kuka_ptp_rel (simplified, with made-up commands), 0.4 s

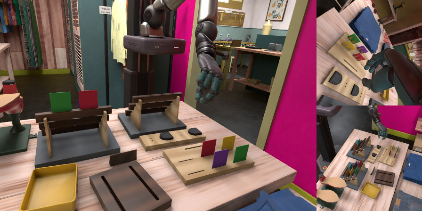R joints -20 54 -35 100 1 -4 8, 614 -133 154, -3 -39 -92, 99 -16 3, 20, tips 15 29 125, 23 64 126, 7 64 125, -10 40 66, -21 39 59. Torso joints 811. Base. Camera 1051 -581 355, -78 51 -36, 52 85 6

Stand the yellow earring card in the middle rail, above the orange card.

PTP_REL {A1 0.44, A2 11.34, A3 -1.47, A4 -18.89, A5 2.71, A6 9.70, A7 2.62}
GRIP(20.0)
